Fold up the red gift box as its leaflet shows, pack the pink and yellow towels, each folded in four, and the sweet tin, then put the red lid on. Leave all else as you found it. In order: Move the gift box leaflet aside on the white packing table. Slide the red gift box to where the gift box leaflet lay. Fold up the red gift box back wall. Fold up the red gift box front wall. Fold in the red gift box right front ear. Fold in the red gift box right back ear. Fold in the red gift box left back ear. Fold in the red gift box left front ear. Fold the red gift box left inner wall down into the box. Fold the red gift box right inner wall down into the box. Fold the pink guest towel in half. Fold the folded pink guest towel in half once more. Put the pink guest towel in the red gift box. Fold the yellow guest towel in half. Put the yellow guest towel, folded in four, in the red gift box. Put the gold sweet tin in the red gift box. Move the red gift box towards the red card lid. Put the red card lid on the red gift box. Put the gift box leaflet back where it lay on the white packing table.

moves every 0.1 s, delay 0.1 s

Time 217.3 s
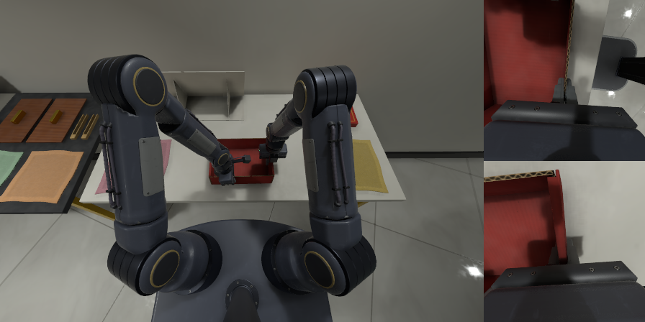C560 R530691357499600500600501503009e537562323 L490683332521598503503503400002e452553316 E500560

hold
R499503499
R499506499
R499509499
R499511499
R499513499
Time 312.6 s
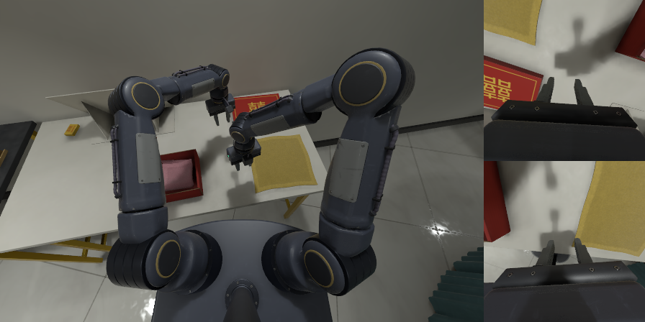C560 R500663338500600500592500540040e546549313 L477663394500600500408500460040e435576329 E500560

B499472431
B499476441
B499479448
L498500499 B499482456
B500487467
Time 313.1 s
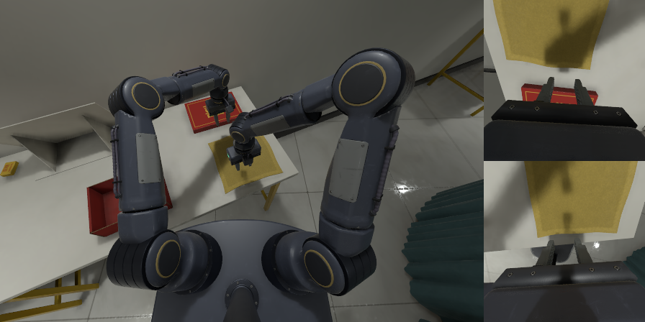C560 R500663338500600500592500540040e547549313 L477663394500600500408500460040e437576330 E500560

B500491478
B500496489
hold
hold
hold
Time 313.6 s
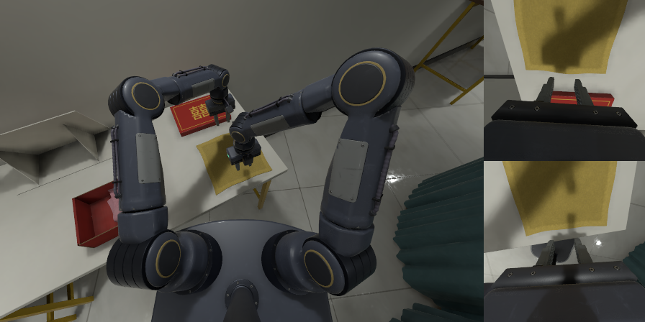C560 R500663338500600500592500540040e549549312 L477663394500600500408500460040e440576331 E500560

hold
R502517501 L501517501
R502535504 L500536503
R503547506500499500500 L500548504
R502545506 L500546505500499500500
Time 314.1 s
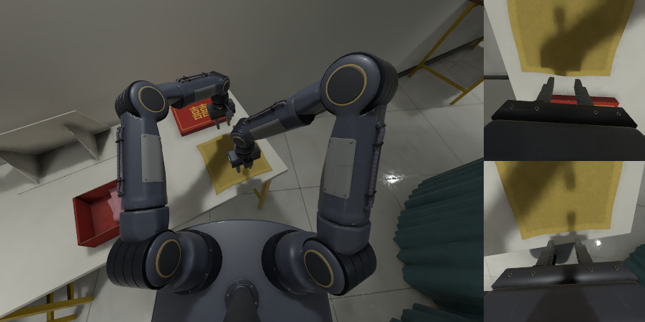C560 R501673340500600500592500540040e547552316 L477673395500600500408500460040e440580333 E500560

R503543505500499501500 L500543504
R502542504 L500542504
R502531503 L501530502
R500516500 L501516500
R500507499 L500508499
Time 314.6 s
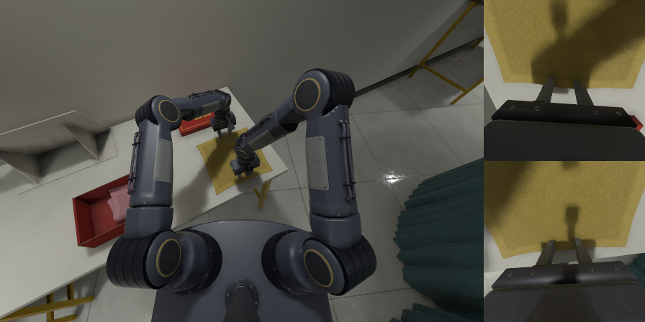C560 R502692342500600500591500541040e539566325 L477692397500600500409500459040e444594337 E500560

R500506499 L500506499
R500504500 L500504499
hold
hold
hold
R501502500500500500497 L500502499500500501497
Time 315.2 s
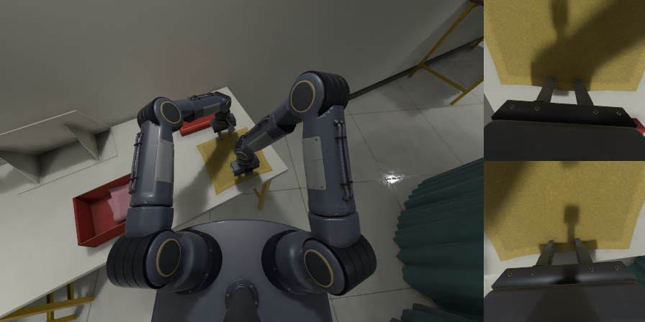C560 R502694342500600500591500541040e538567327 L477694398500600500409500459040e444596338 E500560

hold
L500502499500500500500
hold
hold
R500502499500500500497 L500502499500500500497
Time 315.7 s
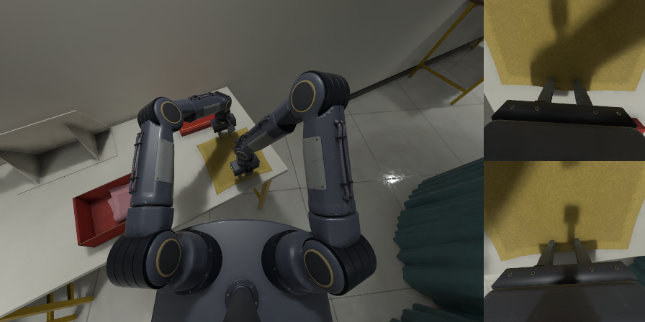C560 R502694342500600500591500541037e538567327 L477694398500600500409500459037e444596338 E500560

hold
R500502499500500500497 L500502499500500500497
hold
R501502499500500500497 L500502498500500500497
hold
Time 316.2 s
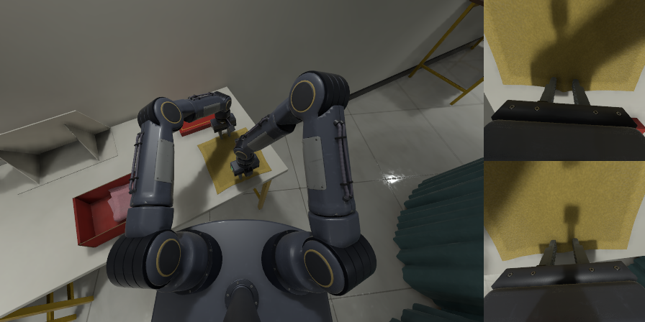C560 R502694342500600500591500541029e538567327 L477694398500600500409500459028e444596338 E500560

R501502499500500500497 L500502498500500500497
hold
R501502499500500500497 L500502498500500500497
hold
R501502499500500500497 L500502498499500500497
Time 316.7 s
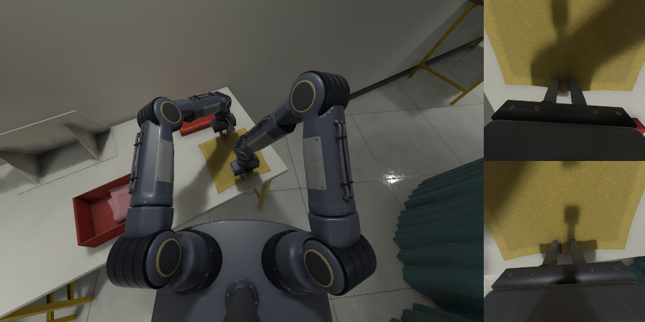C560 R502694342500600500591500541023e538567327 L477694398500600501409501459023e444596338 E500560

hold
R501502499500500500497 L500502498500500500497
hold
R501502498500500499497 L500502498500500501497
hold
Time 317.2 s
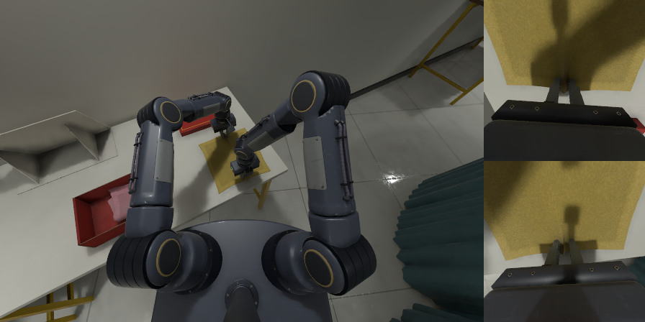C560 R502694343499600500591500541015e538567327 L477694398500600501409501459014e444596338 E500560

R501503499500500500497 L500502498500500500497
hold
R501502498500500500497 L500502499499500500497
hold
R501503499500500499497 L500502498500500500497
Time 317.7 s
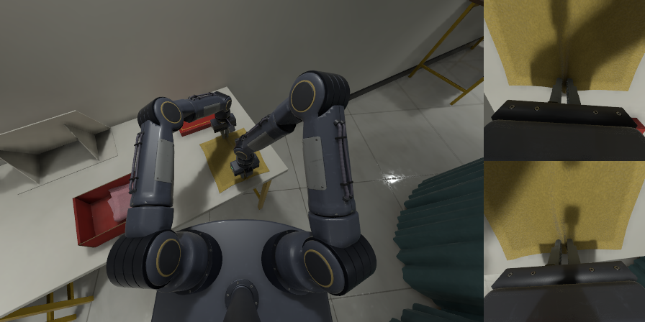C560 R502694342499600501591500541010e538567327 L477694398500600500409500459009e444596338 E500560

hold
R502502499499500500497
hold
hold
hold
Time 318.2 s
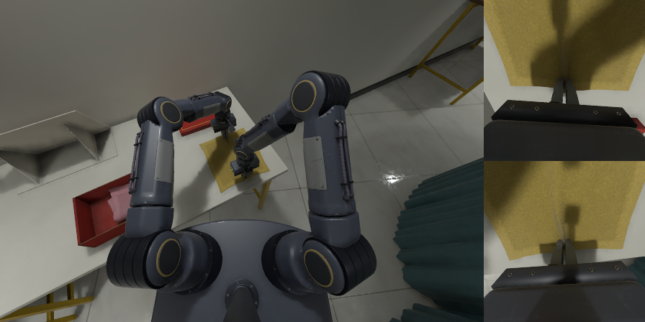C560 R502694343499600500591501541004e538567327 L477694398500600501409500459005e444596338 E500560

hold
R502498498500500499505 L500498498499500500505
R502493498 L500493498
R501488499 L500488499
R500484499 L500483499
R500478498 L500477499
R500473499e516486492 L500472499
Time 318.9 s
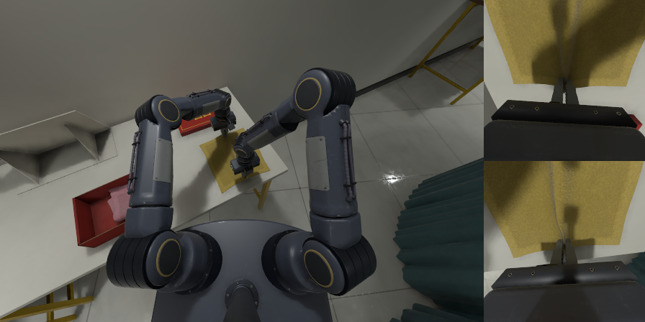C560 R502690342500600500591500541004e540564325 L477690397500600500409500459004e444593337 E500560

R501468499 L500468499500499500500
R502467500500499500500 L499466498500498500500
R502466500500497500500 L498465498500497500500
R503466500500497500500 L497465497500497500500
R503465500500497500500 L497465498500497500500
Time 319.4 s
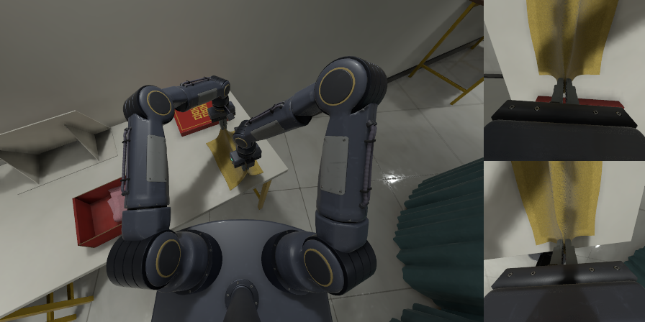C560 R502674342500600500590500543004e547556319 L477674397500600500410500457004e442583334 E500560

R503467500 L498467498
R502470500500498500500 L498469498500498500500
R502474500500498500500 L498473498500497500500
R501484500500498500500 L498483498
hold
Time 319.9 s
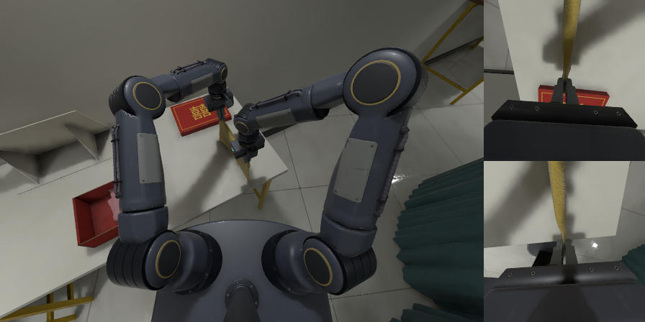C560 R504658343500600500588500547004e554548311 L475658397500600500412500453004e440575331 E500560

R500499499
hold
hold
hold
hold
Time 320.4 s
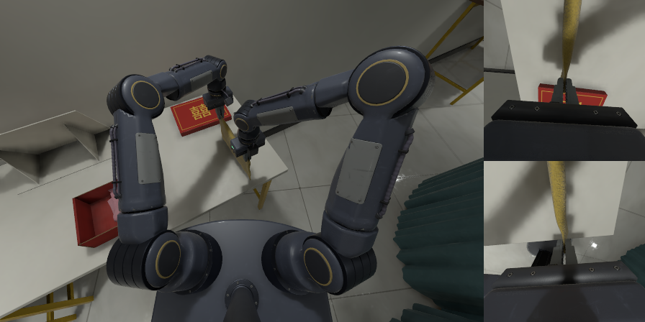C560 R504656343500600500588500547004e555548310 L475657396500600499412500453004e440574330 E500560

hold
hold
R499501498 L499500499
R497502497 L497502498
R494506496 L493506496
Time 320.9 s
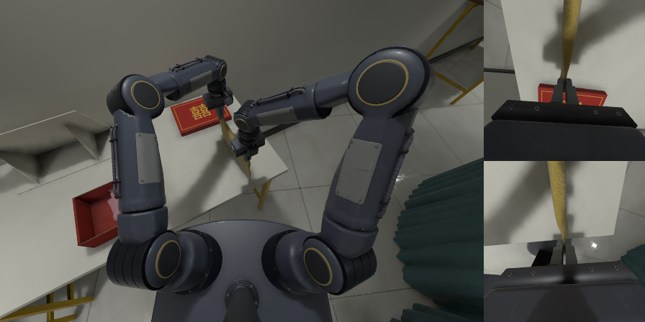C560 R504657343500600500588500547004e555548310 L475657396500600500412500453004e440574330 E500560

R490509494 L489509493501500500500
R483511490501500499500 L484511490501500499500
R478512487502500497500 L479512487502500497500
R474516485503500495500 L474516485503500495500
R472521484503500494500 L471520484504500494500
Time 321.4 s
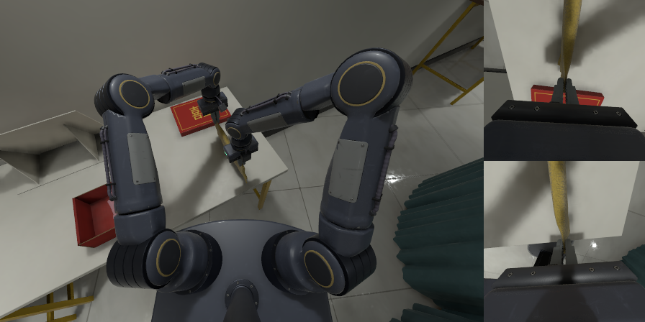C560 R497661339502600501588498547004e547549312 L469662393502600501412502453004e434572328 E500560

R471525484503500493500 L471524484503500493500
R471526484503500493500e453517504 L471526484503500493500
R471528484504499494500e452520502 L471529484503500493500
R472529483504499494500 L472529484504500494500
R474530484504500494500 L473529484504500494500
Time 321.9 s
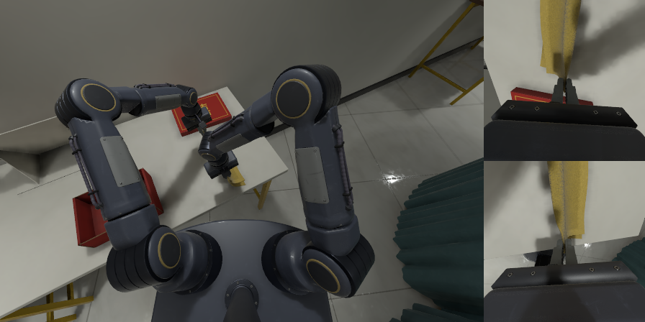C560 R483674332514599507587485547004e524556314 L454675385513599507413515453004e417572323 E500560

R476528486504500494500 L475527485504500493500
R478524488503500495500 L478524487503499494500
R480521488503500496500 L481521489503499495500
R484516490502500497500 L485516491502500497500
R487511491501500498500 L487512491501500498500
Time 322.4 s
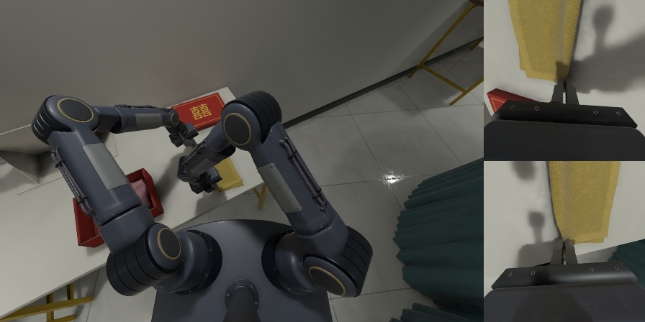C560 R470688325523596513585473545004e502568310 L442688378524596513415527454004e403579318 E500560

R489507493 L489507492
R491504494501500499500 L491504493
R495502496 L495501496
R498500498500500500500
hold
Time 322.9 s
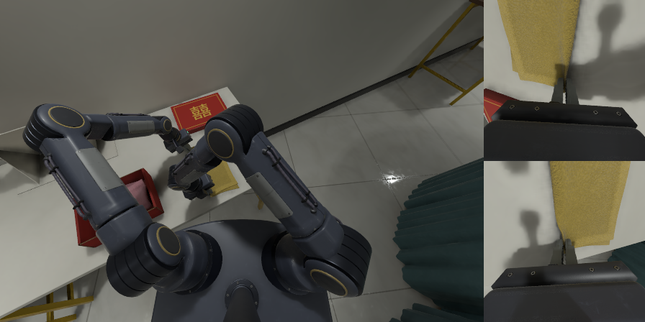C560 R465692322526595514584470545004e496573308 L436692375526596514416529454004e399581316 E500560

hold
hold
hold
R501499499500500500530 L500499499500500500529
hold
hold
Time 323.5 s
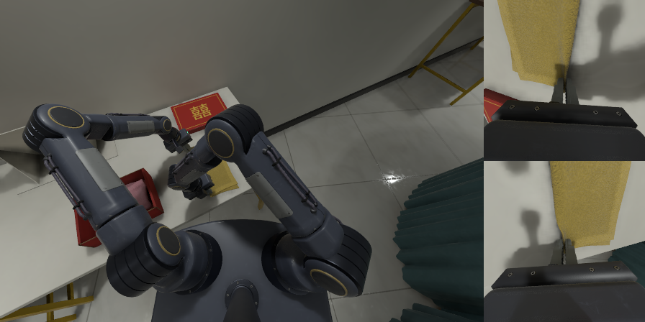C560 R464692322526596514584471545004e496573308 L436692375526596514416529454004e398581316 E500560

R501500499 L501500500
hold
hold
R500490499500500500510 L499490498500500500511
R498475498 L496474496
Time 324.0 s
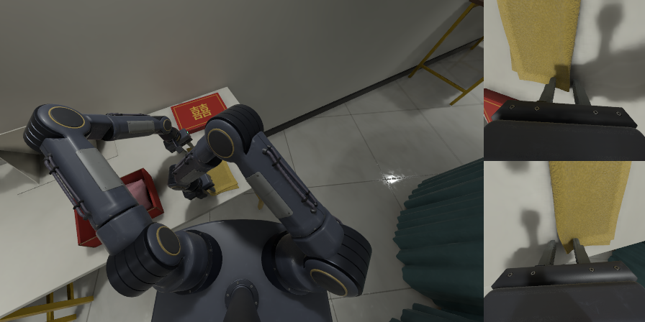C560 R465692322526596513584471545041e496573308 L436692375526596514416529454040e399582316 E500560

R501469500500496501500 L496468493500497500500
R510479504499489502500 L501478490498490499500
R517491510498484503500 L506491488496484499500
R519495512497481504500 L508494488495482499500
R518494511497481504500e529492515 L508493488496482499500
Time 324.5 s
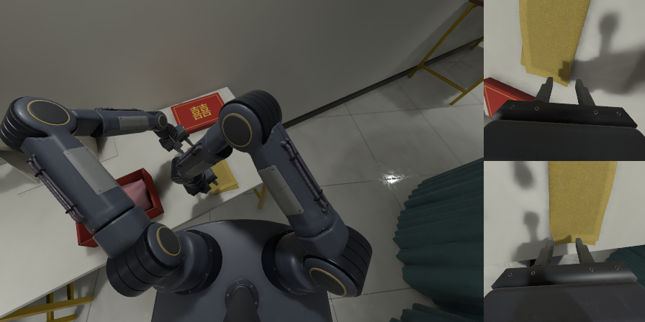C560 R468682325520597515577474559044e503565308 L436683371524596514424528441044e399573311 E500560

R518494510497482503500 L507494487496482499500
R518494511497482503500 L507494487496482499500
R518494511497481504500 L508493488496482498500
R518494511497481504500 L508493488496482498500
R519494511497481504500 L508493487495482499500
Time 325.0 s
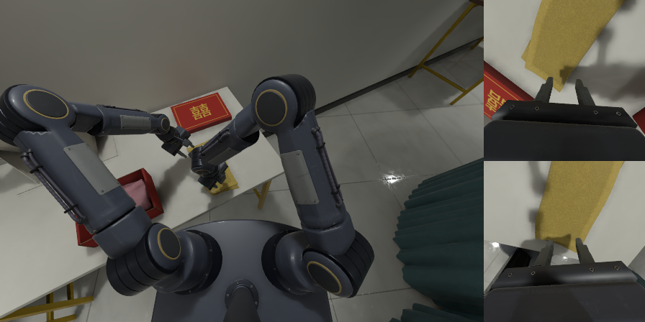C560 R477680330509599515554483582044e518560315 L439680366522596515448524418044e405565309 E500560

R519495510497482503500 L508494487495483499500
R518495510498482503500 L508494487496483499500
R515497508497482504500 L509496484496482499500
R509500505497482504500 L512500479496482499500
R505504502497481503500 L515504475495482499500
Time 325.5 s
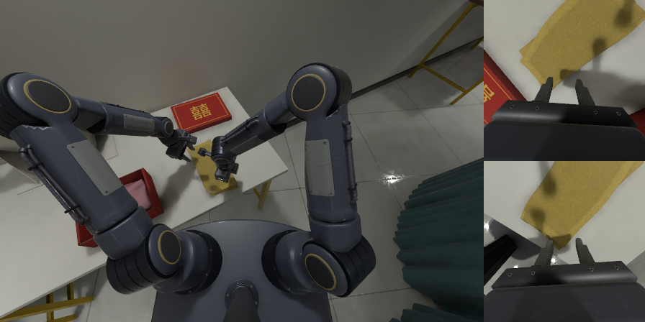C560 R485678336499599511526490596044e534559320 L443677359520597514477518405044e411558308 E500560

R502506501497481503500 L516506473495483499500
R502506502497482504500 L516506473496483499500
R503506502497482504500 L516506473496482499500
R503505502498481504500 L516505473495482498500
R502505501498482504500 L516505474495483498500
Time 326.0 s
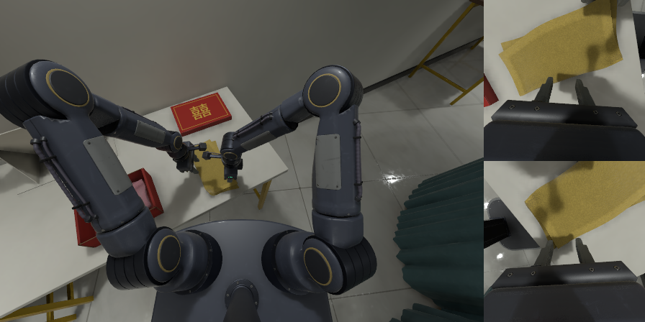C560 R486681337490599503493496600044e544565326 L451681345518598512508511401044e421553309 E500560

R502505501497482504500 L515506473496483499500
R503506501497481503500 L516506473496482499500
R503505501497481503500 L516506473496482499500
R503505501497481504500 L516506473495482499500
R501510501498486503500 L515510476496486499500
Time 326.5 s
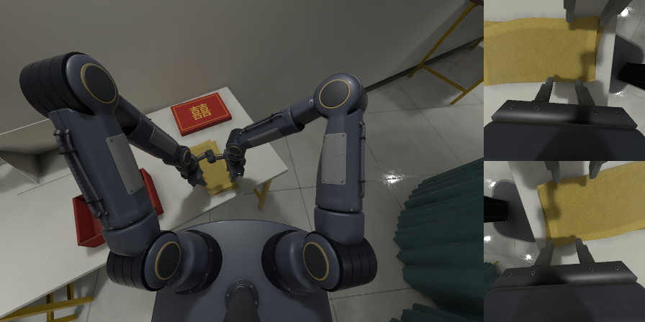C560 R487684338484599494461500592044e553573331 L459684332517598510539503408044e433551311 E500560

R498520500499493501500 L513519482
R496522499 L509521489
R498515499e497512505 L504515495
R500507499 L501508499
R500505499 L500506499
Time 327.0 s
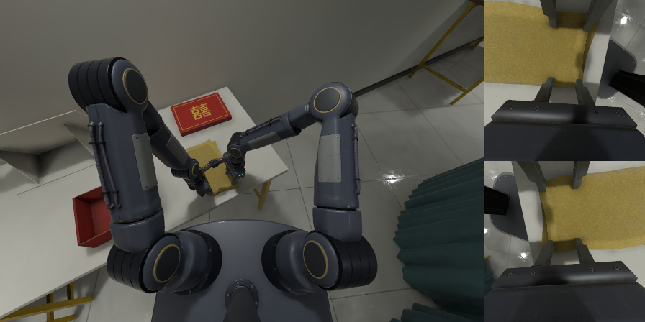C560 R486691338483598491453500588044e554582334 L463692326517598509547500412044e442556318 E500560

R500505499 L501504499
L501502499500500500497
L500501499500500500490
L500501499500500500490
L500500499500500500490
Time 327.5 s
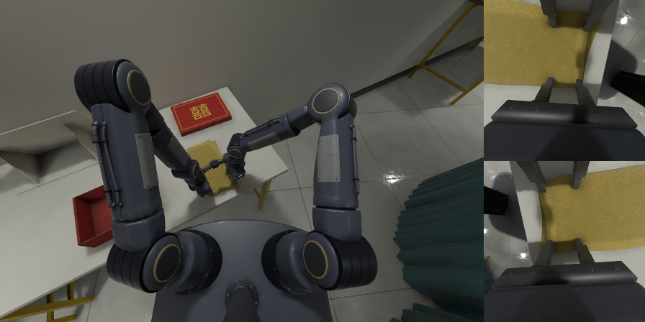C560 R486693338483598491453500588044e553583335 L463693326517598509547500412039e442558320 E500560

L501500499500500500509
hold
hold
hold
hold
hold
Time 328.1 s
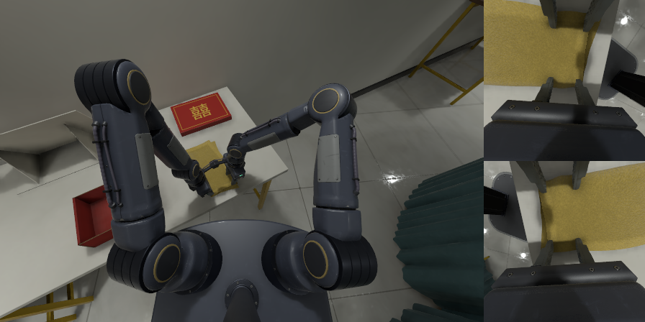C560 R486693338483598491453500588044e554583335 L463693326517598509547500412043e442558320 E500560

hold
L500501499
hold
hold
L501501499
R500502499
hold
hold
R501502499500500500497 L500501499500500500497
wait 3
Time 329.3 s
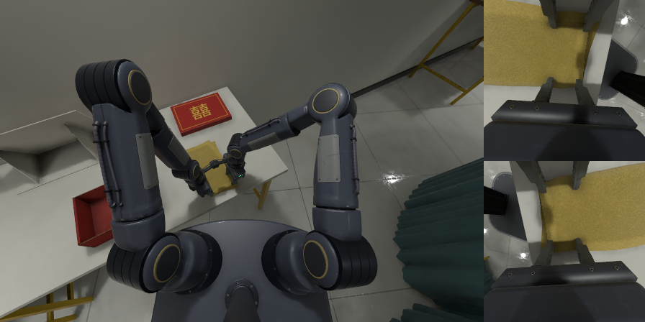C560 R486693338483598491453500588044e554583335 L463693326517598510548500412043e442558320 E500560

R500502499500500500497 L501501499499500500497
hold
R501502499500500500497 L500501499500500500497
hold
R501502498500500500497 L500501499500500500497
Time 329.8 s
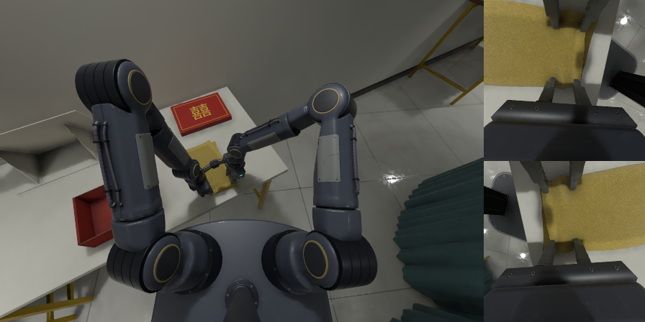C560 R486693339483598491453500588036e554583335 L463693326517598509548500412035e442558320 E500560

hold
R501502499500500500497 L500501499500500500497
hold
R501502499500500500497 L500501499499501500497
hold
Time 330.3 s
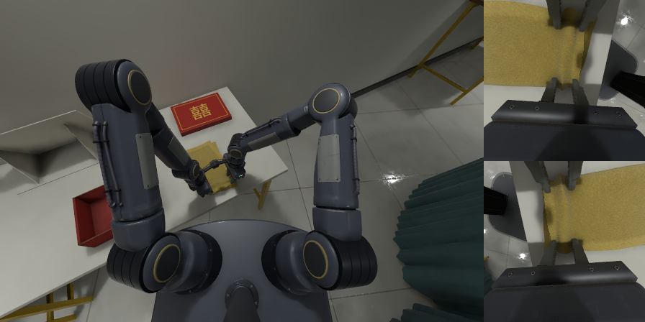C560 R486693339483598491453499588030e554583335 L463693326517598510548500412029e442558320 E500560

R501502498499500499497 L500501499500500500497
hold
R501502499500500500497 L500501499500500500497
hold
R501502498500500500497 L500501499500500500497
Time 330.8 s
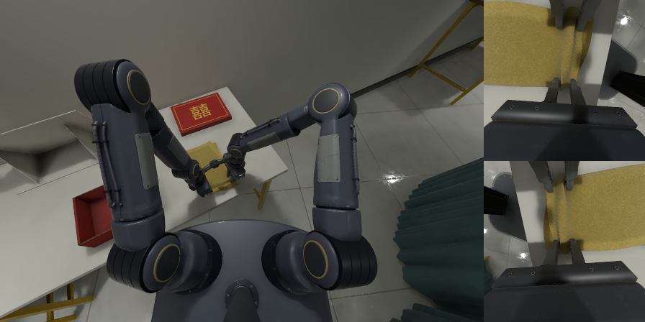C560 R486693339483598491452500588022e554583335 L463693326517598509547500412021e442558320 E500560

hold
R501502498500500499497 L500501499500500500497
hold
R501502499500500500497 L500501499499500500497
hold
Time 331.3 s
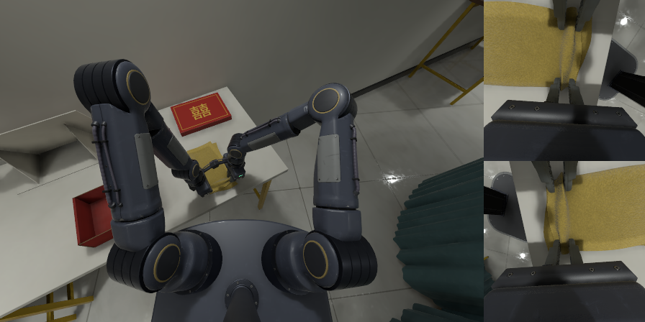C560 R486693338483598491453499588017e553583335 L463693326517598509547500412016e442558320 E500560

R501502499499500500497 L501501499500500501497
hold
R501502498500500499497 L500501499500500500497
hold
R501502498500500499497 L500501499500501500497
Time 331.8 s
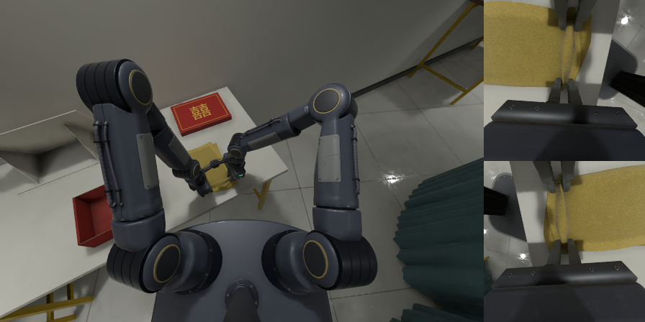C560 R486693339483598491452500588013e554583335 L463693326517598509548500412012e442558320 E500560

hold
L500501498500500500497
hold
hold
R501498499500500500497 L500497499
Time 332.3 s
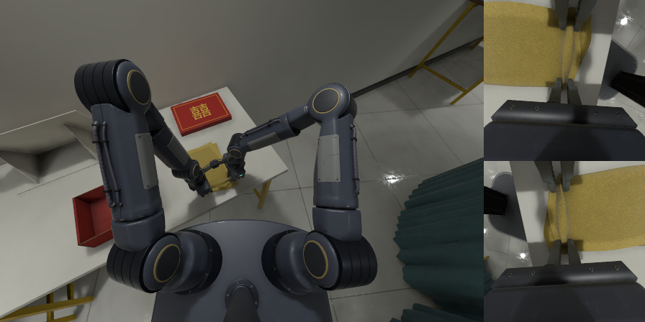C560 R486693338483598491452500588012e554583335 L463693326517598509548500412010e442558320 E500560

R501494499 L500493499
R500491500500500500497 L500490500
R499488500 L499487501500500500497
R498480504 L497480503
R497472507 L496473507
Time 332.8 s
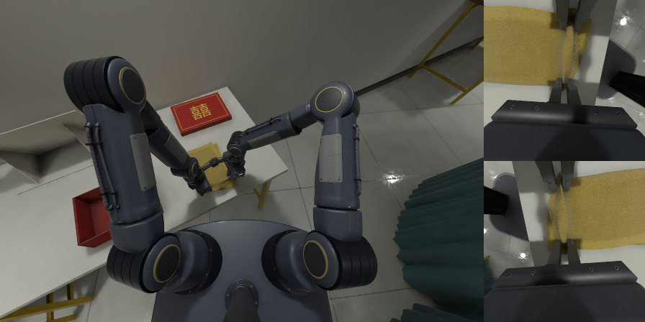C560 R486689339483598491452500588011e555581334 L463689327517598509548500412010e441554317 E500560

R495468509 L495469509
R495468509 L495468509
R495468509 L495467509
R496469509 L496469508
R497481505 L497480505
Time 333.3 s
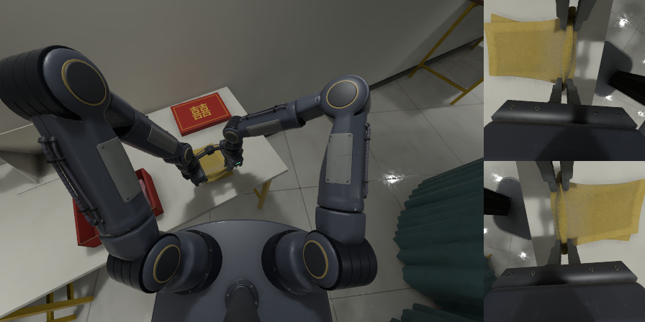C560 R483674343483598491452500588011e557574331 L461674331517598509548500412009e435543303 E500560

R499492502
hold
R501500499
hold
hold
hold
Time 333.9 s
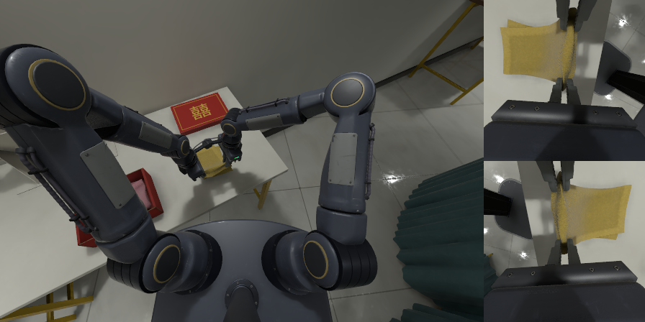C560 R483669345483598491452500588011e557572330 L460669333517598509548500412009e433541298 E500560

L501500499
hold
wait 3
R495486507 L495486507500501501500
R490472516501500500500e498497499 L490472515501501501500
R487463521502501501500 L487464521502500501500
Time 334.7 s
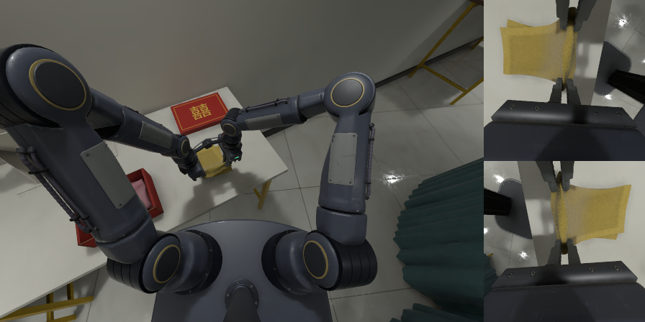C560 R482668345483598491452500588011e557572330 L460668333517598509547500412009e432540297 E500560

R488465520 L488465519
R488464521502500501500 L488464520501500501500
R487464521 L487464521502500501500
R485459522503500501500 L485460522503500502500
R484456523504500502500 L483456523504500502500
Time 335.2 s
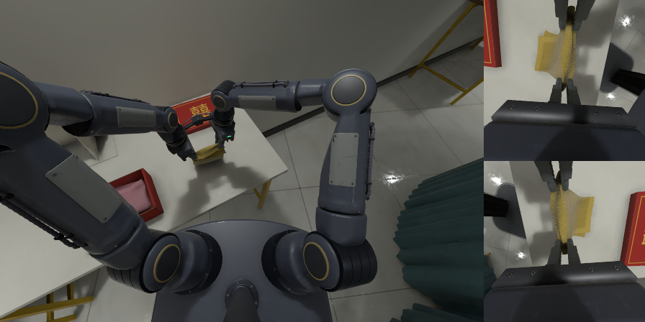C560 R475650357482598494453497588011e554569329 L453650344515598512547503412009e427536285 E500560

R482452523505500503500 L482452524504500502500
R483454522504500503500 L483453523504500502500
R486457517504500502500 L486457516504500502500
R489461511503500501500 L489461509503500502500
R490463506503500501500e486496497 L491463504503500502500
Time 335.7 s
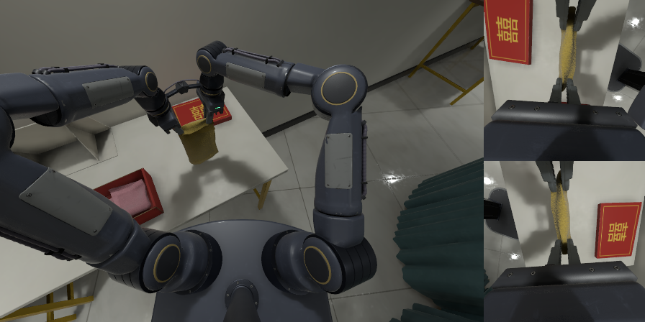C560 R467627368478598500453490588011e546565326 L444627356512598518547510413009e425534276 E500560

R491466505 L492465504
R495478503502500501500 L495477503
R498491501
R501499500
hold
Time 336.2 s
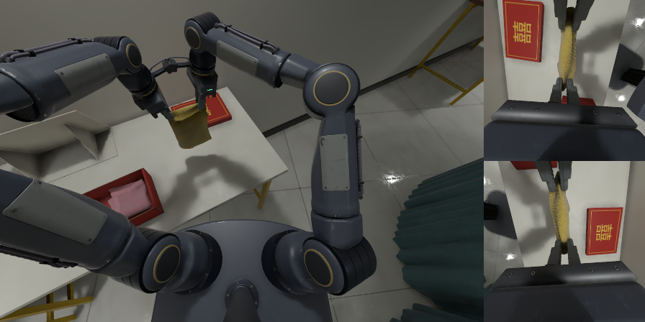C560 R463614370477597503453486587011e542564325 L441614358511597520547513413009e424533272 E500560

L501499498501500501500
hold
hold
R502499499
hold
